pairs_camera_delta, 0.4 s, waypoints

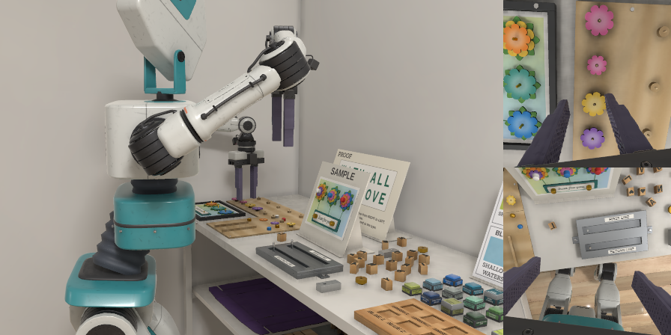R 80 -74 1439, 0 99 15, 16 15 -98, 128. L -19 104 2001, 0 99 14, 80 -8 59, 50. Base. Camera 448, 0 -99 -15

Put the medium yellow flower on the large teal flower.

R: position x=+0 y=+0 z=+0 rotation rx=+0.0 ry=+0.0 rz=+0.1 | L: position x=+14 y=+9 z=-1 rotation rx=+0.6 ry=-3.1 rz=-0.6 | base forward=+0 left=+0 turn_left=+0.0
